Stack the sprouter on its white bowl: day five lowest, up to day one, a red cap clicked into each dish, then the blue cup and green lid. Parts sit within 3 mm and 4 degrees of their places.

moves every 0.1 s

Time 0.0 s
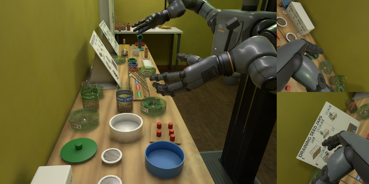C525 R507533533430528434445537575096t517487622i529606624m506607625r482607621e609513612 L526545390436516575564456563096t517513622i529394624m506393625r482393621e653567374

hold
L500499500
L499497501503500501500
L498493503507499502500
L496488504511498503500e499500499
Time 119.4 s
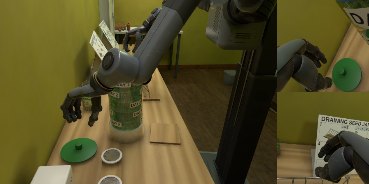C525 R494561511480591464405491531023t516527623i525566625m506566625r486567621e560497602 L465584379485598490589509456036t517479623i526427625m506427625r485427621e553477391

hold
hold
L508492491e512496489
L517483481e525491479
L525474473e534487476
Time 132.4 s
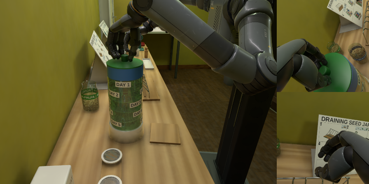C525 R494561510480591464405491531023t516527623i525566625m506566625r486567621e560496602 L494541410494600500574504433028t517476623i526431625m506431625r486434621e581544375

Lt500501500m500499500
L500494500
L500484500r500499500
L503478492
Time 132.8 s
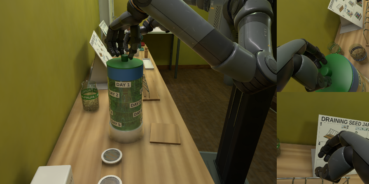C525 R494561510480591464405491531023t516527623i525566625m506566625r486567621e560496602 L494538410494600500574504433031t517477623i526430625m506430625r485430621e580543375

L509477478
L513481465t500505500i501495500m500495500r499494500e506494495
L516486458t500510500i501490500m500490500r499490500
L516490456i501491500
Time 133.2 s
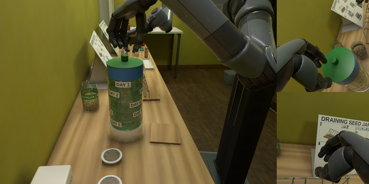C525 R494561511480591464405491531023t516527623i525566625m506566625r486567621e560496602 L499530397494600500574505433039t517481623i526425625m506425625r485425621e582540372

L516491457e519486489
L514492464500501500500e518485489
L510494473e513488493
L506496483e508491495
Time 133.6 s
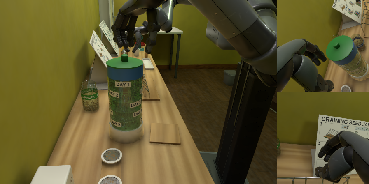C525 R494561510480591464405491531023t516527623i525566625m506566625r486567621e560496602 L505527381493600501574505432050t517487623i527420625m506420625r484420621e589535368

L502498493
hold
hold
hold
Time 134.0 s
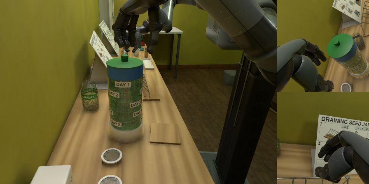C525 R494561511480591464405491531023t516527623i525566625m506566625r486567621e560496602 L505526379494600500574505432050t517487623i527420625m506420625r484420621e590533368

hold
hold
hold
hold
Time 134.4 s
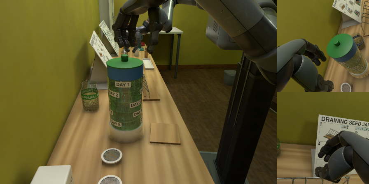C525 R494561510480591464405491531023t516527623i525566625m506566625r486567621e560496602 L505526379494600500574505432050t517487623i527420625m506420625r484420621e590533368

hold
hold
hold
hold
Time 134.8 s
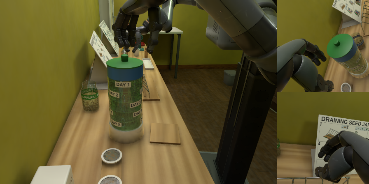C525 R494561511480591464405491531023t516527623i525566625m506566625r486567621e560496602 L505526379494600500574505432050t517487623i527420625m506420625r484420621e590533368

done
